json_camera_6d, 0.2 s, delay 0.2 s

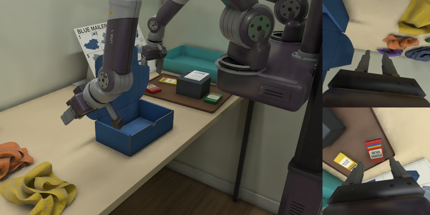R -45 -157 1470, -13 84 53, -80 23 -56, 73. L -242 23 905, -62 40 68, -60 32 -73, 36. Base. Camera 586, 4 -90 -43
{"right": {"position": [-0.045, -0.157, 1.470], "rotation": [0.589, 0.492, -0.641, -0.799, 0.231, -0.556], "gripper": 0.073}, "left": {"position": [-0.242, 0.023, 0.905], "rotation": [0.513, 0.857, -0.039, -0.597, 0.323, -0.735], "gripper": 0.036}, "base": [0.000, 0.000, 0.000]}

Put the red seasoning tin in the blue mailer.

{"right": {"position": [-0.046, -0.107, 1.494], "rotation": [0.593, 0.487, -0.641, -0.795, 0.227, -0.563], "gripper": 0.073}, "left": {"position": [-0.243, 0.023, 0.905], "rotation": [0.513, 0.858, -0.038, -0.597, 0.324, -0.734], "gripper": 0.036}, "base": [0.000, 0.000, 0.000]}
